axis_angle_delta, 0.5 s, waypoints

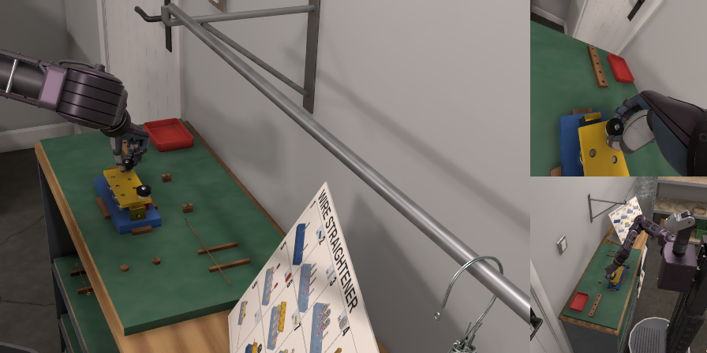R 419 -111 84, -1 -1 -100, 81 59 -2, 22, tips 11 21 104, 20 56 105, 5 56 104, -9 36 47, -18 35 43. Base. Camera -47 -1505 841, 44 76 -47, 87 -48 3

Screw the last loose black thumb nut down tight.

position: 0.2 0.1 0.0; rotation: 0.01 -0.03 -1.00 30.7; gripper: 0.7; thumb: 0.6 1.5 -0.4; index: -0.1 -0.6 -0.2; middle: 0.0 -0.4 -0.1; ring: 0.0 -0.1 0.0; little: 0.0 0.0 0.0
base: 0.0 0.0 0.0
